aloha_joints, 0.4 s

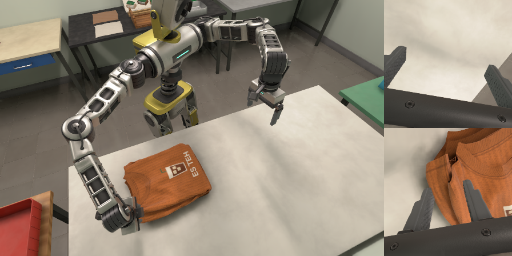R joints 79 78 -102 65 -70 83 -70, 341 -541 115, -20 26 -94, -76 57 32, 42. L joints 105 2 -90 59 101 -98 -50, 514 -14 351, 3 1 -100, -95 30 -3, 110. Torso joints 483. Base. Camera 675 -566 912, -43 46 -78, 76 65 -4
[1.836, 0.035, -1.577, 1.024, 1.763, -1.705, -0.875, 1.00, 1.372, 1.363, -1.781, 1.136, -1.228, 1.456, -1.215, 0.38, 0.483, 0.000, 0.000, 0.000]

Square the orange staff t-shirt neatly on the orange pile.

[1.836, 0.035, -1.577, 1.024, 1.763, -1.705, -0.875, 1.00, 1.387, 1.324, -1.784, 1.178, -1.322, 1.484, -1.258, 0.38, 0.483, 0.000, 0.000, 0.000]
